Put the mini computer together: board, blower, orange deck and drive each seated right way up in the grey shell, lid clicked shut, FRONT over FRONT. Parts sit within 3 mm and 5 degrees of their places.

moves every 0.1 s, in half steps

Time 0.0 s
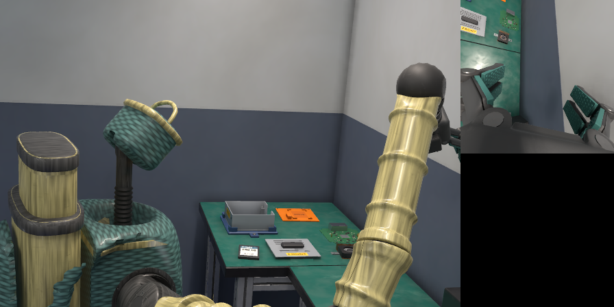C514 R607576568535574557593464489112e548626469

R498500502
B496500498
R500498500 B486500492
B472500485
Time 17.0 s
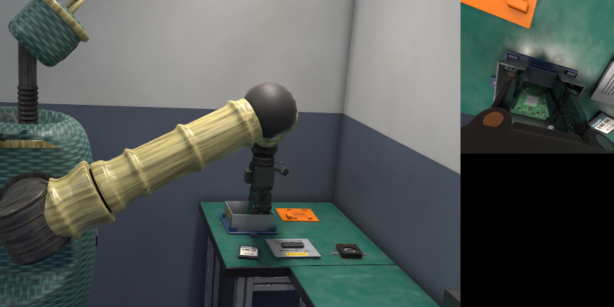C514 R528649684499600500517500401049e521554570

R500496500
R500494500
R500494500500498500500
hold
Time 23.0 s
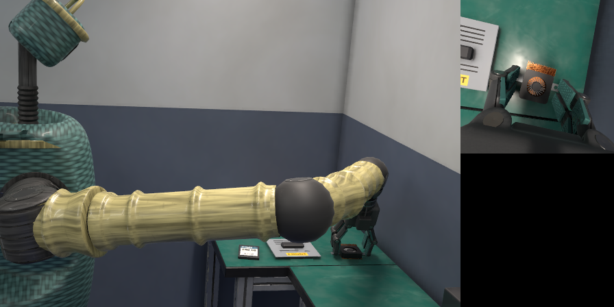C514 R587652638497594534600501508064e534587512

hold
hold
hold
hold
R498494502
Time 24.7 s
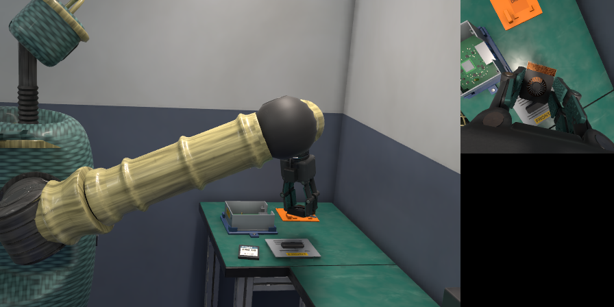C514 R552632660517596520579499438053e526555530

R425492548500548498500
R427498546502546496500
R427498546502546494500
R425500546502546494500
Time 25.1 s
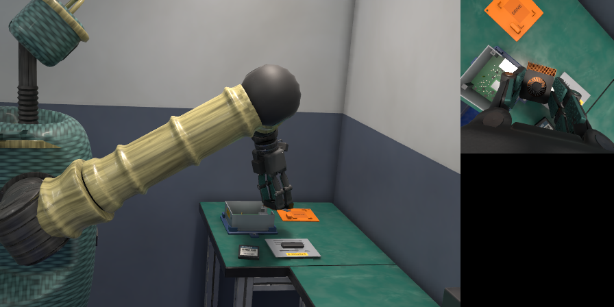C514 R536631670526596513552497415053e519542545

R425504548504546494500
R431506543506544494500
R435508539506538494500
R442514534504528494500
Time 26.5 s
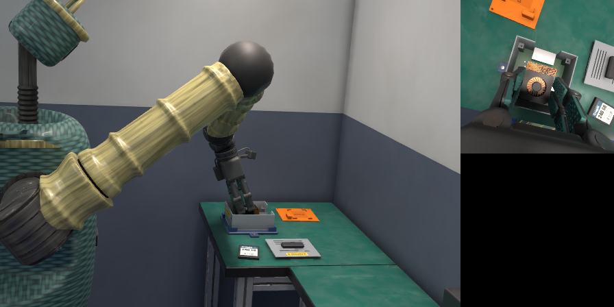C514 R516642682536593506518499402053e508534572

R500504498500502500500
R500506498502502502500
R498508498
R498508498
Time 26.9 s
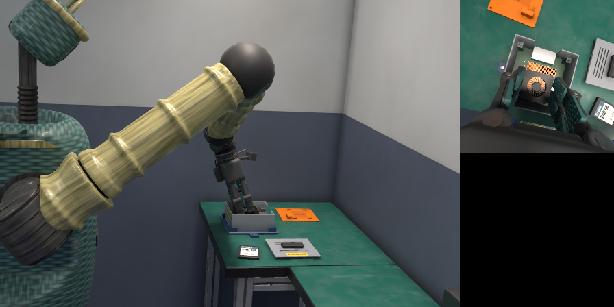C514 R516643682535594506518500402053e508534572

R500510500
R500510500
R500510500
R500508500
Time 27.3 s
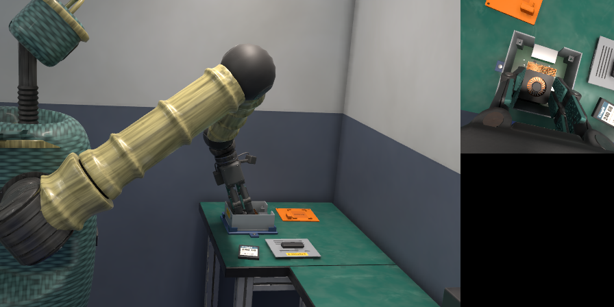C514 R516645682535594506518500402053e509535573

R500508500
R500506500
R498504500
R498502500
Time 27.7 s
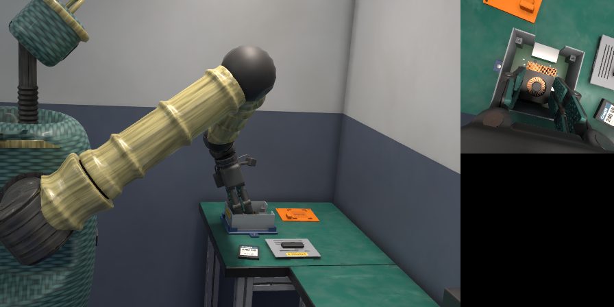C514 R516647682535594506517500402053e509536573

hold
R500502500
hold
R500502500500500500500
R500500500
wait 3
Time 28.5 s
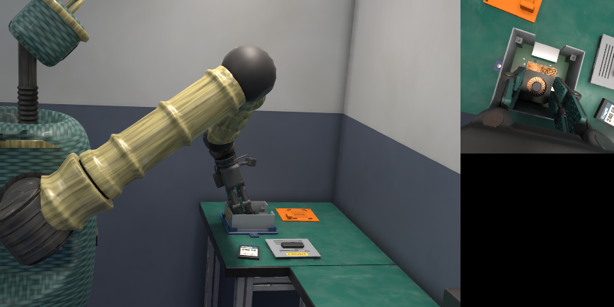C514 R516647682535594506517500402053e509536573

R500500500500500500510
hold
hold
hold
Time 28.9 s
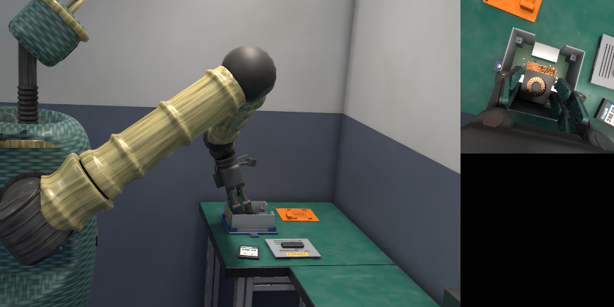C514 R516647682534594506517500402063e509536573

R500496500
R500488500
R500472500
R500448500
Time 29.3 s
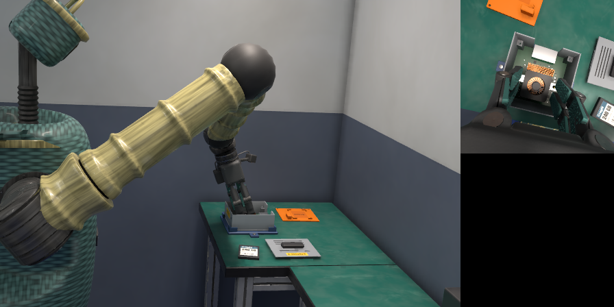C514 R516643682535594506518500402063e509535572

R506430504500494500500
R519422513500480500500
R534432522500466500500
R546456529502456500500
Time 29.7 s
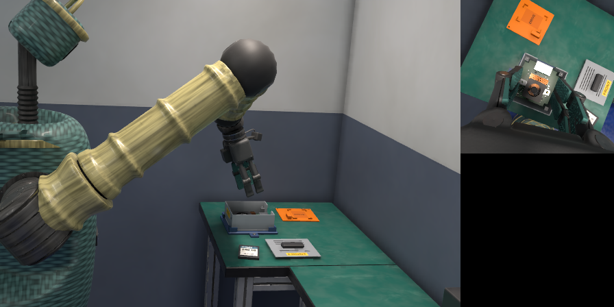C514 R521627685533594513535500406063e509532565

R548484531502450500500
R548500529500448500500
R546508529500446498500
R544512529502446498500
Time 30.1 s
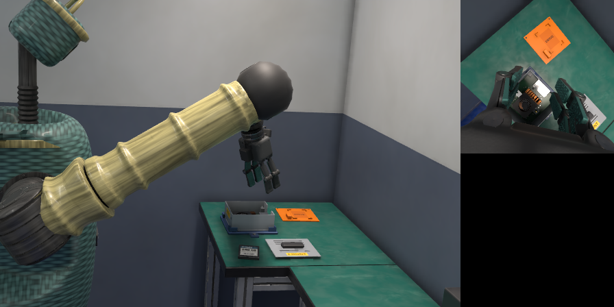C514 R531627692526593525569500427063e517543561

R544516527502448498500
R542520525500448498500
R540524525500446498500
R540526523500446498500
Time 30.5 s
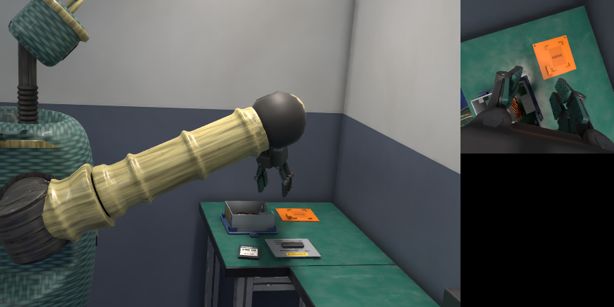C514 R540632697515593533592499460063e525557560

R540528523500448500500
R536530523500448500500
R534532524502448500500
R532534520502452502500
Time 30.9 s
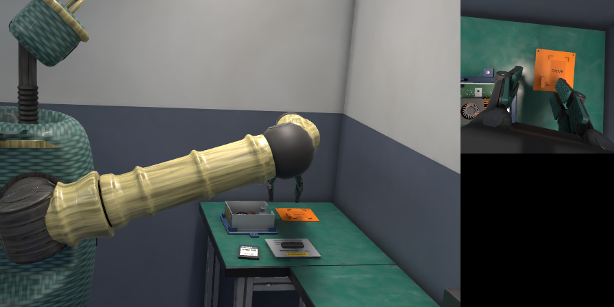C514 R548638702501593536600500498063e531573562

R527532516502462502500
R521528514502478500500
R515518511500490500500
R506508506
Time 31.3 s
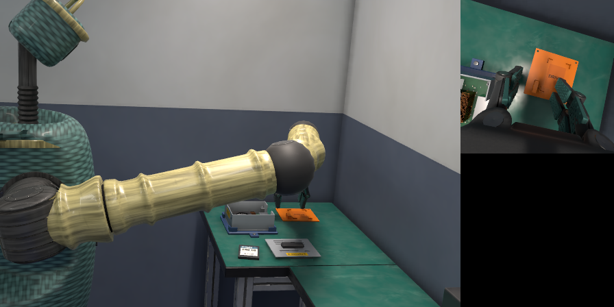C514 R552643705494593536599501513063e533583566

hold
hold
hold
R500508500502500498467
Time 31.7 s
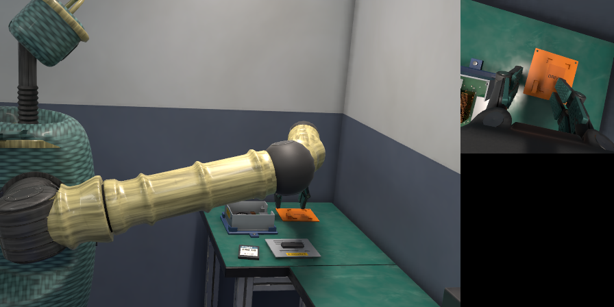C514 R552644705495593536599501513063e533583566

R500516500
R500524500
R500526500
R500522500
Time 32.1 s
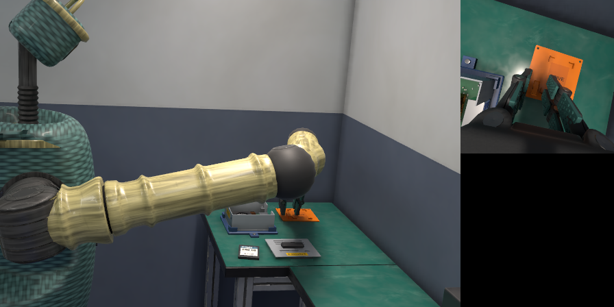C514 R552649705495593537599500513030e533585566

R500514500
hold
hold
hold
R500500500
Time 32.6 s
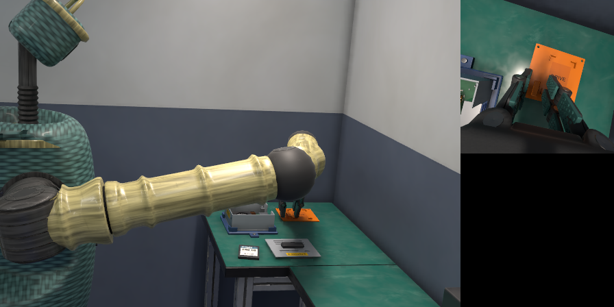C514 R552650705495593537599500513030e533586566

R500500500500500500470
hold
hold
hold
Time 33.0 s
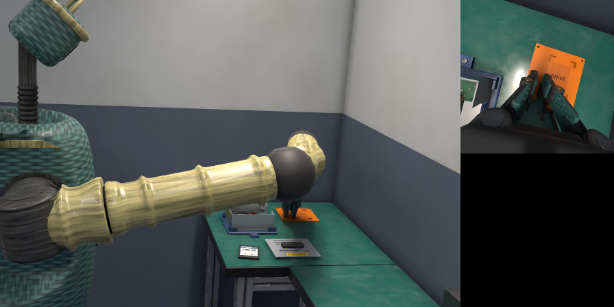C514 R552650705495593537599500513011e533586566

R500498500
R500486500
R498472500498504500500
R490450497496518500500
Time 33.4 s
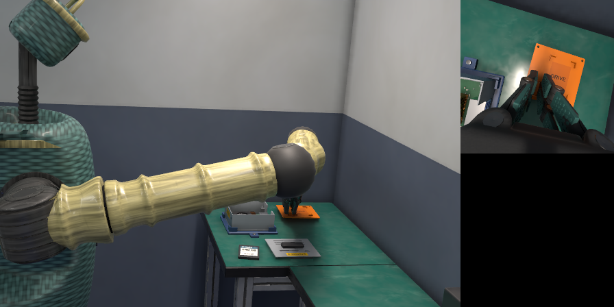C514 R552646705496593536600500510011e533584566

R477436494492532501500
R469440490490542503500
R463456489490548503500
R459470487492552501500
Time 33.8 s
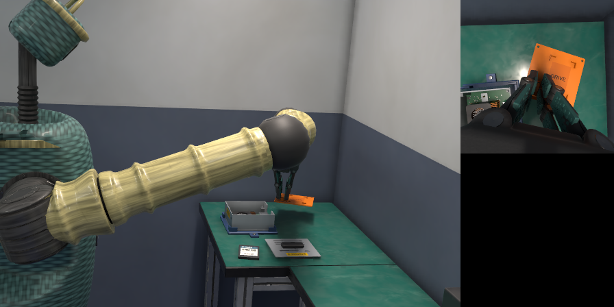C514 R545635703506595530597501477011e529569566

R455476485494554500500
R451482484494552500500
R451486484494552498500
R451492484496552498500
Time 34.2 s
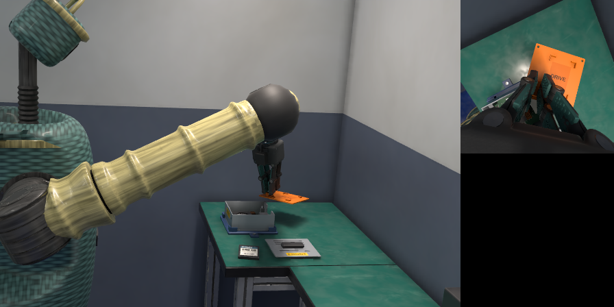C514 R535632699517596522581499441011e522554568

R451494482500552496500
R451498482500554496500
R451500482502554494500
R449502484504552494500
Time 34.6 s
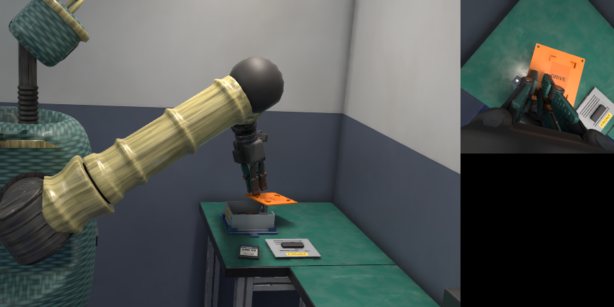C514 R524632695528595514551498414011e513541572

R449504484503550492500
R453506483503548492500
R455510485505542492500
R463510487504528496500
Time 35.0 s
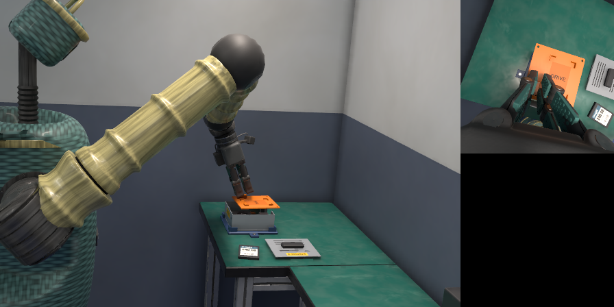C514 R514633691537593507521499402011e503531577

R471508488502514498500
R486506495
hold
R500500500
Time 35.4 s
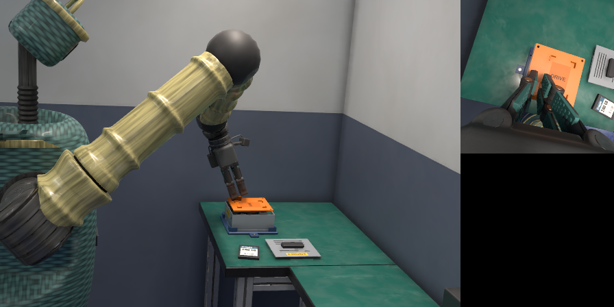C514 R512635690537593506517499401011e501529579

hold
hold
R500502500
R500506498500500502500
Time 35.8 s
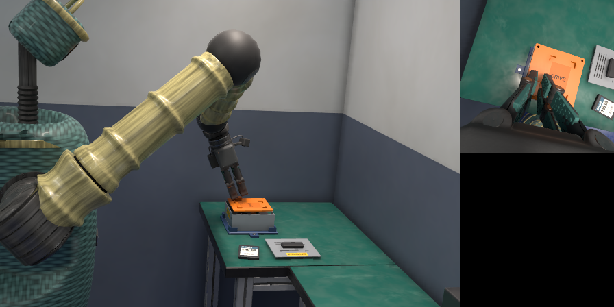C514 R512635690537593506517499402011e501529579

R500508498
R502508500500500502500
R500508500
R500510500
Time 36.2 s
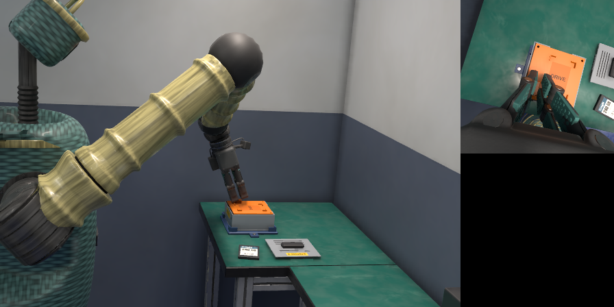C514 R512637690536593506517500401011e502530579

R500510500
R500508500
R498508500
R498510500
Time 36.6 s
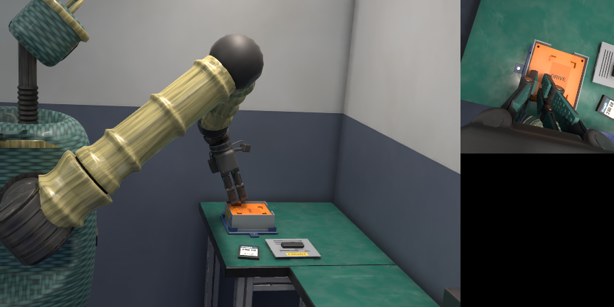C514 R512639690536593506517500402011e503531579

R500510500
R500508500
R500506500
R500504500
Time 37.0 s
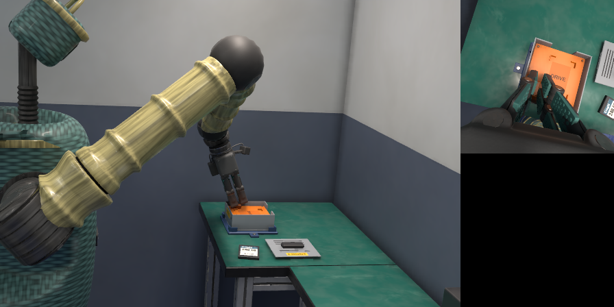C514 R512641690536593506517500402011e503532580

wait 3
R498500500500500500510
R500500500500500500507
R500500500
hold
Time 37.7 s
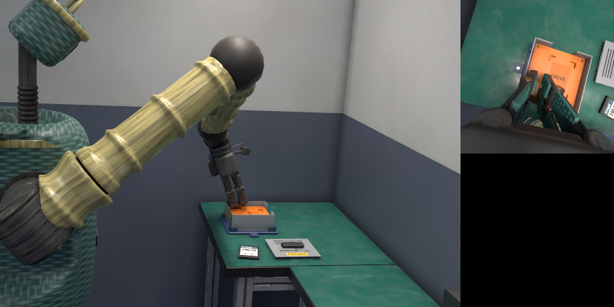C514 R512641690536593506517500402011e503532580

hold
hold
R500494500
R500484500
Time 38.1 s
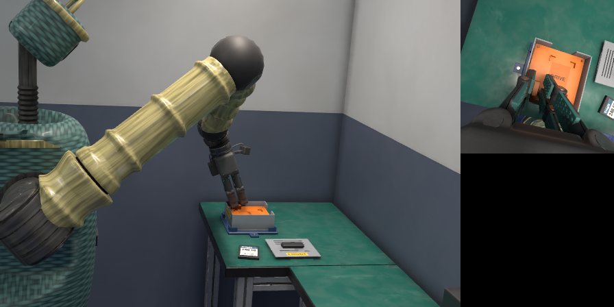C514 R512640690536593506517500402018e503532580

R501472484500494500500
R505464454498484500500
R509468429498470502500
R508482423498460504500
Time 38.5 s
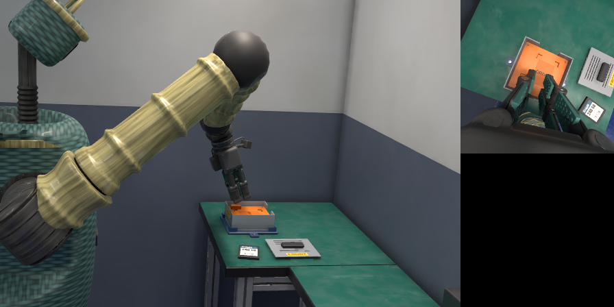C514 R513634679534593511533499406018e505529568

R509498427498454504500
R509504429498452502500
R507506429498452502500
R507506427498452502500
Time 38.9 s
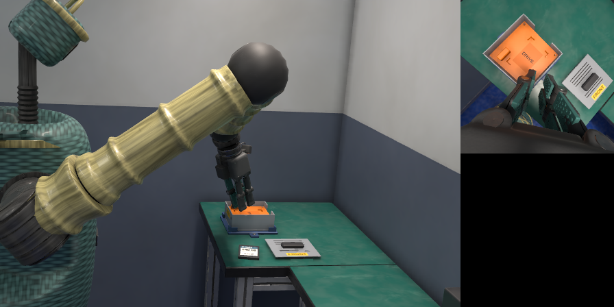C514 R515634664527594521564499423018e512533544

R509508429498452502500
R509510429498452502500
R507512429498452502500
R507512427498452502500
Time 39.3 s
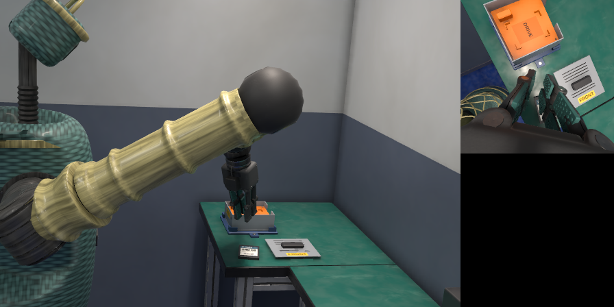C514 R516636648517594529587499451018e517541521

R507514427498452502500
R507516429500452502500
R507518431500454502500
R507518433500458502500
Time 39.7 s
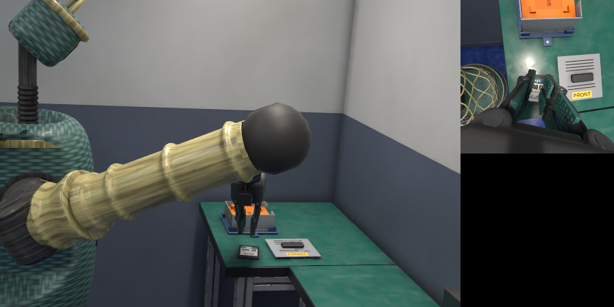C514 R518640633505594533599500484018e519554500

R506516445500468500500
R503514462500484500500
R502508478
hold
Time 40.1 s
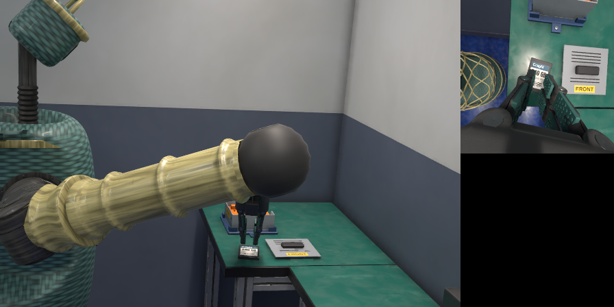C514 R519642625502594534600500495018e518560489

R500500498498500500500
hold
hold
R500502506500500500540e506508504
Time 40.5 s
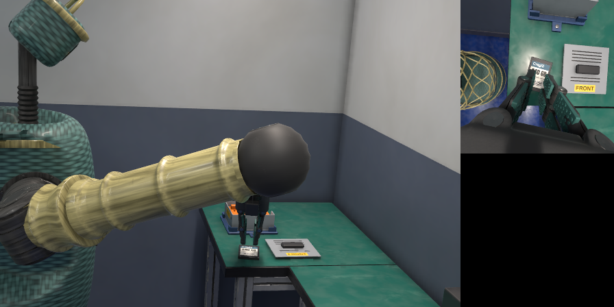C514 R519642625502594533600500495018e518560489

R501504514500500500540
R501508520500500500540
R502512524500500500540
R502514524
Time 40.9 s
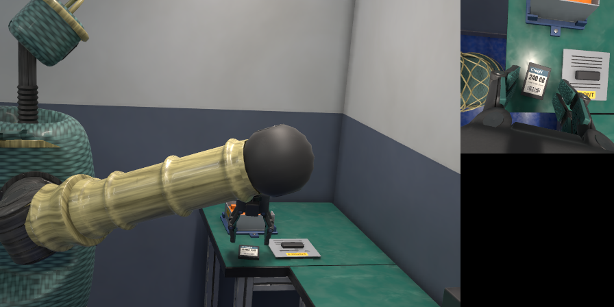C514 R519644630501594533600500495074e520561493

R502516522
R501520516
R501522512
R500524506
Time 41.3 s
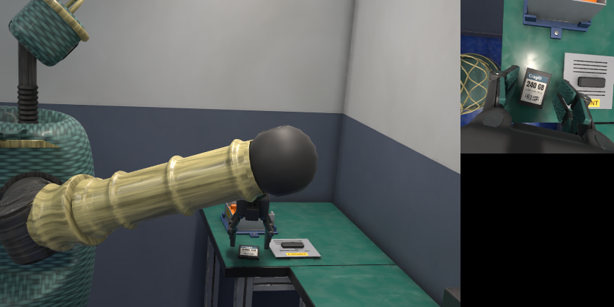C514 R520649633501594533600500495074e522562497

R498524502
R498520500
R500512500
hold
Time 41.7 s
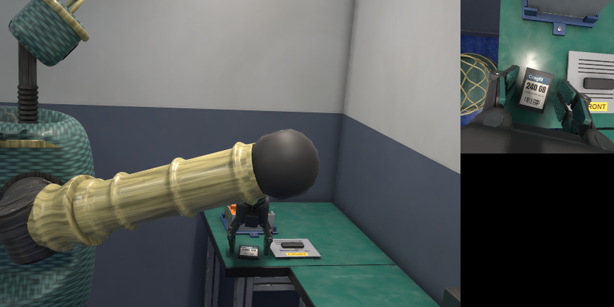C514 R520652633501594533600500495074e523564498

R500500500
hold
hold
R500500500500500500468
hold
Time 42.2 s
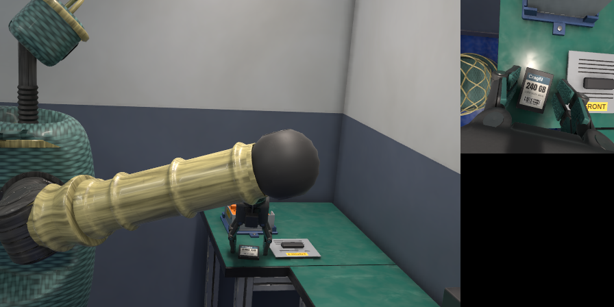C514 R520652633501594533600500495060e523564498

hold
hold
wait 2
R498492502
R498480502
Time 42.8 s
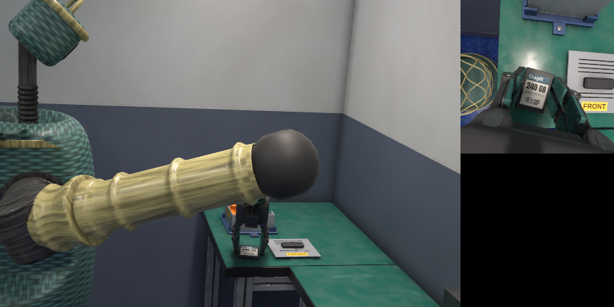C514 R520652633501594533600500495053e523564498

R501462510498508502500
R504444528496524502500
R503442544494538502500
R502454554492546503500
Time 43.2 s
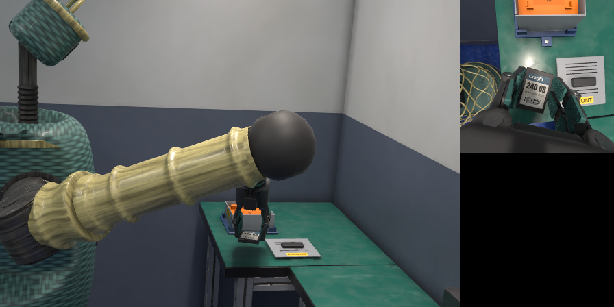C514 R520642638505595530598502479053e521555504

R502468558492550503500
R504478560494550500500
R505482562496552498500
R505484562498552498500
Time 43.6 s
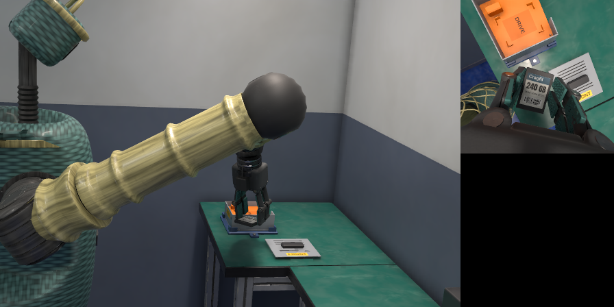C514 R521636651514597522583501444053e518542524

R505488564498550498500
R505490564500550496500
R505494564502552494500
R503496562502550494500
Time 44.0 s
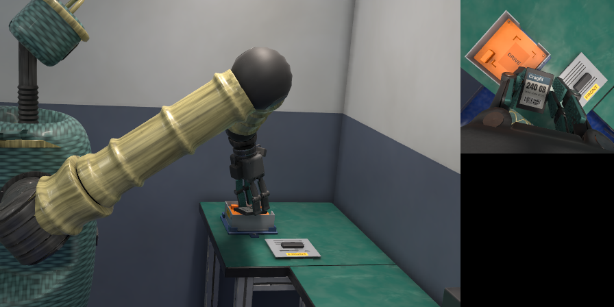C514 R522634665523596514555499417053e513533545

R503500562502548494500e473480592
R504502560503548492500
R504508554503540492500
R501512546504526494500
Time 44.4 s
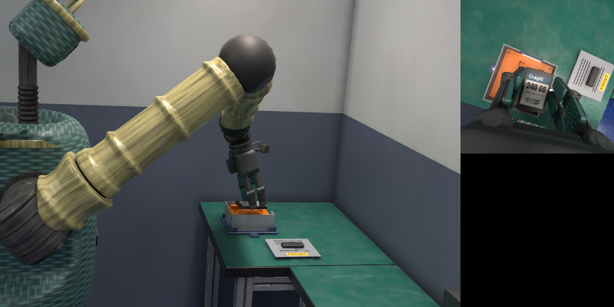C514 R523635677531595506524499403053e507530564

R500514530504514498500
R501514514
R500510504
hold
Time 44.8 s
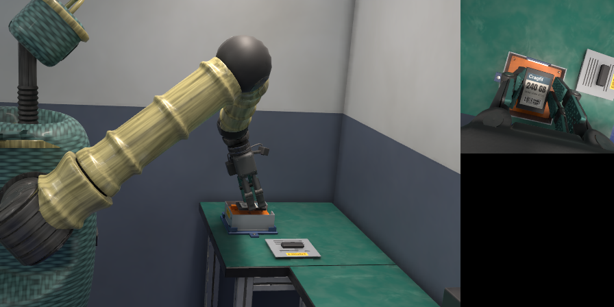C514 R523638682532595506518500402053e506531570

hold
hold
hold
R498502498500500498500
R498504498
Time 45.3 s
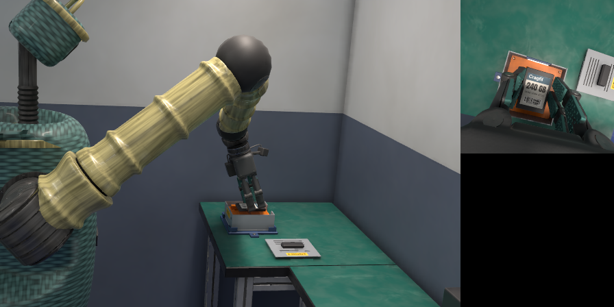C514 R523639681533594506518500402053e506531570

R498506500
R498508500
R498510500
R500508500
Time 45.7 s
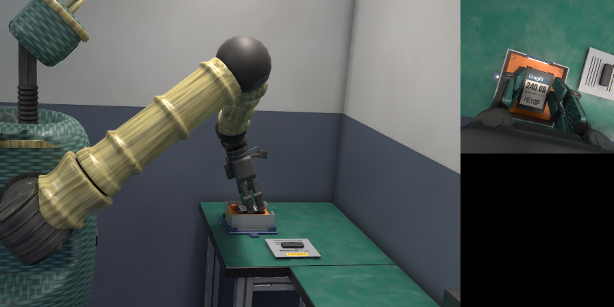C514 R523641681533594506518500402053e506531571

R500508500
R500508500
R500506500
R500504500
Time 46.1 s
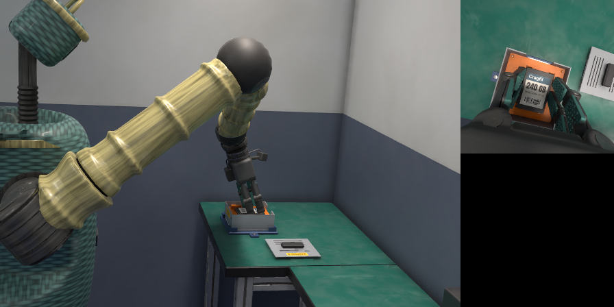C514 R523642681533594506518500402053e507532571

hold
hold
hold
R500500500498502500510
R500500500498502500507
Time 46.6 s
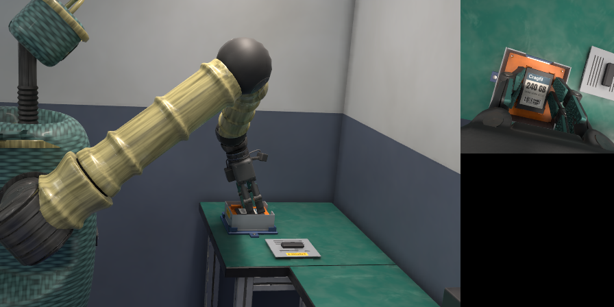C514 R523643681533594505517499401061e506532572

R498500500500500500500
hold
R500494500
R500484500
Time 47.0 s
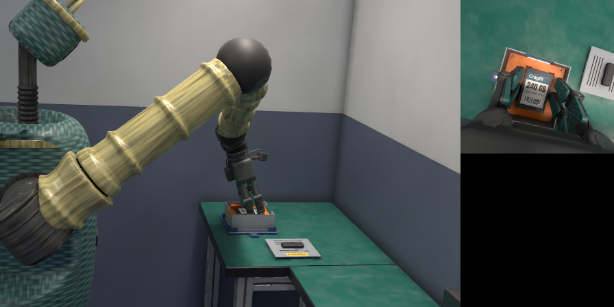C514 R523642681533594505517499402060e506532572

R507472489
R520460470502500500500
R534464449506500500500
R545482432508498501500
